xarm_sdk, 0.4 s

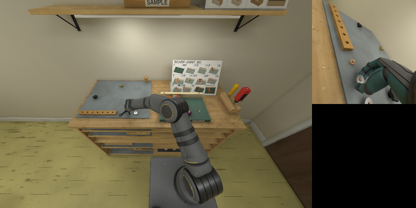R 509 373 887, 0 0 -100, 87 50 0, 20, tips 13 22 104, 20 55 105, 5 54 105. Base. Head 0 49. Camera 18 160 1543, 66 0 -75, 0 -100 0
arm.set_servo_cartesian([509.3, 373.4, 886.9, 179.9, 0.0, 119.7])
arm.set_gripper_position(212)
arm.move_thumb(13.0, 21.6, 104.4)
arm.move_index(20.2, 54.9, 105.1)
arm.move_middle(4.9, 53.9, 105.3)
base.move(0.0, 0.0, 0.0)
head.move(0.0, 48.6)

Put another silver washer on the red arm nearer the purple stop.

arm.set_servo_cartesian([511.0, 360.1, 970.2, 179.9, 0.0, 119.7])
arm.set_gripper_position(53)
arm.move_thumb(13.1, 26.6, 103.3)
arm.move_index(20.0, 52.3, 105.2)
arm.move_middle(4.9, 51.3, 104.4)
